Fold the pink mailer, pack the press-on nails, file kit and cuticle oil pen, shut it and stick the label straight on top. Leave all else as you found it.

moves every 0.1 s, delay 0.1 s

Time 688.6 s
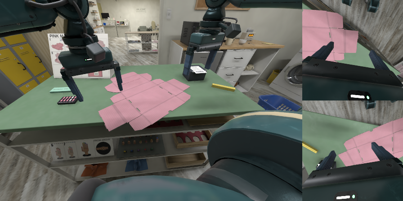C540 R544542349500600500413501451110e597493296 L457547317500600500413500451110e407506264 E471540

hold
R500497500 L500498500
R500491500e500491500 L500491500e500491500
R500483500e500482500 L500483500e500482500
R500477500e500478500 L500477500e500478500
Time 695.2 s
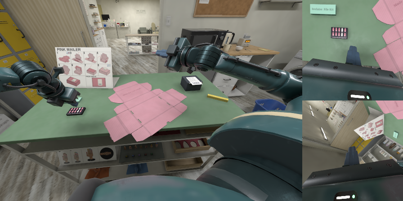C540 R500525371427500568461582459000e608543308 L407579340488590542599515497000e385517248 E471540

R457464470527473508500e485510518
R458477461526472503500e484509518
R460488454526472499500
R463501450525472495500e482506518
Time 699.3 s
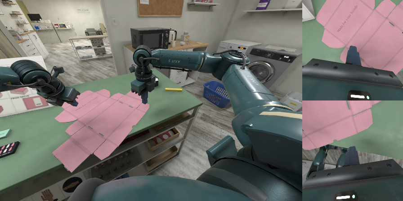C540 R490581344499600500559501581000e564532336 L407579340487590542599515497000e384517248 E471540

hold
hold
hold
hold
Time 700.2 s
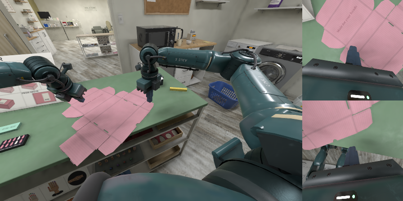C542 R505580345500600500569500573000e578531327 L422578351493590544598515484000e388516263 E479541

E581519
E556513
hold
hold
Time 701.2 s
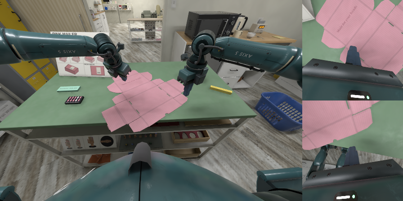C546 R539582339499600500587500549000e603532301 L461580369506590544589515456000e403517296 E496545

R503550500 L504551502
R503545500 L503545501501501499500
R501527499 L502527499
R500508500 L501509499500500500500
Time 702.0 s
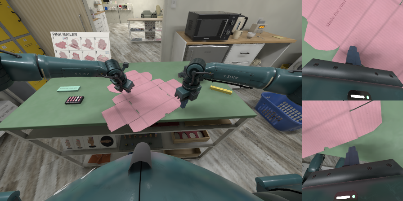C546 R540600338500600500587500549000e604539301 L462599369507590544588515456000e405526298 E496545

R500515500 L501515500
R500517500 L501516501
R500514500 L500512500e503503502
R500508500 L499507500
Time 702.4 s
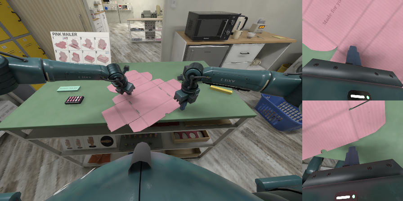C546 R540606338500600500587500549000e603542301 L462604370507590544588515456000e406528299 E496545

hold
hold
R497506504 L499506500500500500500
R495506509500499500500 L499506499
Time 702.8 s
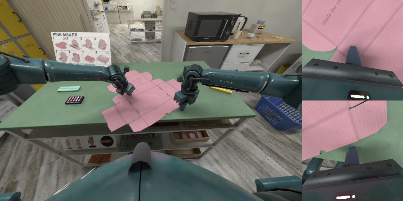C546 R540606339500600500587500549000e603542302 L462604370507589545588515456000e405528300 E496545

R497506514501500501500 L500507496497500500500
R502506520501502501500 L501507491495501501500
R509506525501504500500 L503507485493501502500
R512506531503505500500 L505508479490502502500
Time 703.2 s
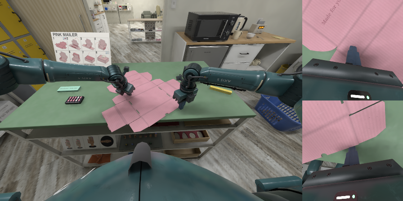C546 R540606344500600500588500548000e601542303 L462604368507590543588515455000e405527300 E496545

R500501501500500500510 L500501503501500500500
R500501501500500500505
hold
hold
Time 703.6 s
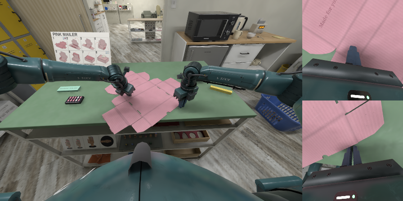C546 R540606344500600500588500547010e601542303 L462604368506590543588515455000e405527299 E496545

hold
hold
hold
R488488505503498501500 L491493490495498500500
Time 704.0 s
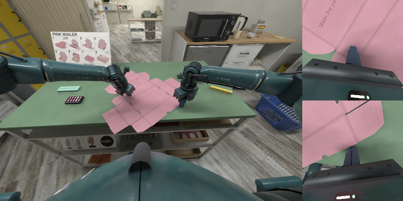C546 R540606344500600500588500547000e601542302 L462604367506591542588515455000e405527299 E496545

R474477511506495502500 L481485480489496501500
R461476517509492503500 L475484474487495501500
R454484521512491503500 L473491470486495501500
R451495523512490503500 L471498469484494501500
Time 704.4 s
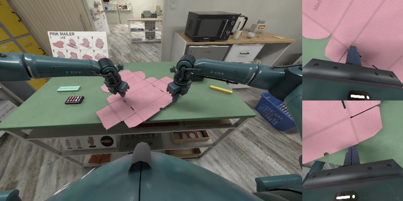C546 R522597352495599515582496558000e592539308 L451599355503597523591507460000e398523294 E496545

R451504522512490503500 L470502468483494501500
R451511521512490504500 L470508467484494501500
R454513520512491504500 L472512468485494501500
R472512512508494502500 L482513480490496501500
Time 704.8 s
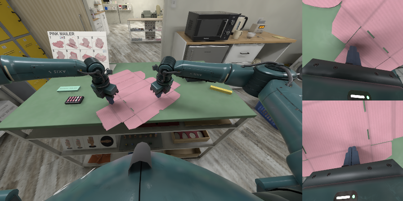C546 R503601360488595528574490567000e578543314 L440602342501600503594500467000e390525288 E496545

R491511504503498501500 L494511494e501501501
R501510501 L501509500
R502509500 L501507501
R500506500
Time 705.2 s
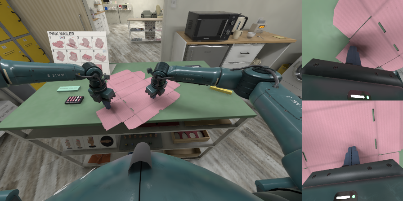C546 R501604362486594531573489568000e576545315 L439605341500600500595500468000e390525289 E496545

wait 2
R500505500
L500504499
R501505500 L502504495500501500500
R502505500 L506504490499502500500
R504505500499501500500 L511504483498503500500
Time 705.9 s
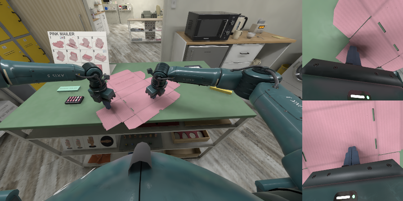C546 R501604361486594531573489568000e577545315 L439605340500600501595500467000e390525289 E496545

R505506500 L515504479499504500500
R506506501499501499500 L518504475499505500500
R508506501 L520504473499506500500
R508506501499502499500e504496499 L521504474499507499500
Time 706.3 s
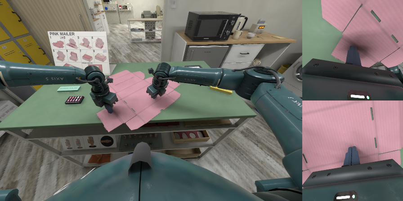C546 R503604362486594531574489567000e578545314 L446605332500600500592500462000e390524288 E496545

R509506501498502499500e503498499 L522504475499507500500
R508506501 L523504475499507500500
R508506501499501499500 L524504475499508499500
R507506501499502498500 L524504476499509499500
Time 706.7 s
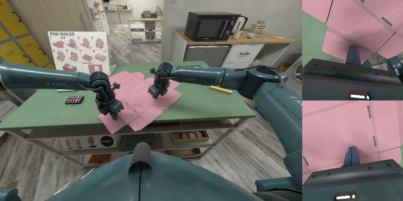C546 R505605362487595529575490566000e580544314 L455605321500600501588501452000e393523290 E496545

R507506501 L525505477499510500500
R506506501 L526507478498510500500
R505506501 L527510479498510499500
R504506502499501500500 L528511480499511499500e522503514
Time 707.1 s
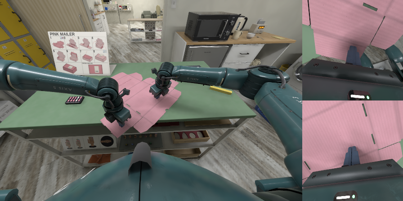C546 R507605362488595529575489565000e580544314 L467606312500600501579501439000e399523295 E496545

R503507502 L529511480499511499500e527503515
R503507501 L530509482498512499500
R503508500500501499500 L530507483497512499500
R503508501 L531505486498511499500
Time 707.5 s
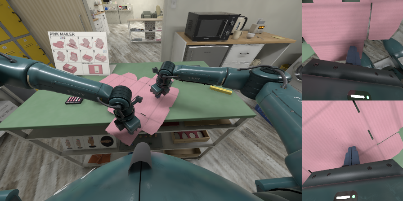C546 R508604362488595529576490564000e581544313 L479608304499600500568501427000e410523301 E496545

L531503488499511499500
R501507502 L532502490499511499500
L532502492499511499500
R499507501 L532501493499510499500
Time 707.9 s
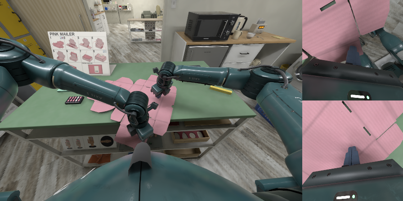C546 R509604363489595530576489564000e581544313 L491608300499600500557500418000e423525306 E496545

R499506501500500500500 L531500495500509499500
L526501498500507499500
R499506500 L518501499500505499500
L509501500
